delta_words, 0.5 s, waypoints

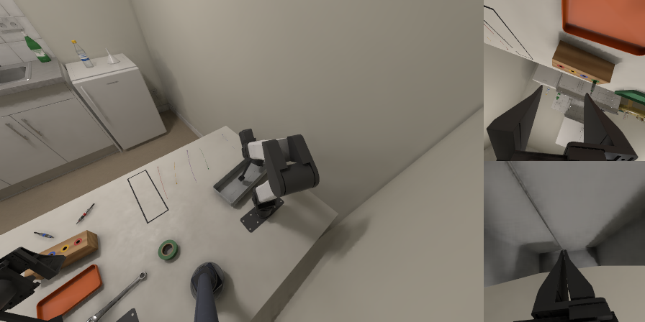R 95 624 530, 44 68 58, -82 3 58, 3. L -522 516 64, -39 56 73, -80 19 -57, 75. Camera 642, 0 75 66, 100 0 0

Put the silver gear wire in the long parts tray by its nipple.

R left 2 down 2 away 8 tipaway 2 close 3 L right 0
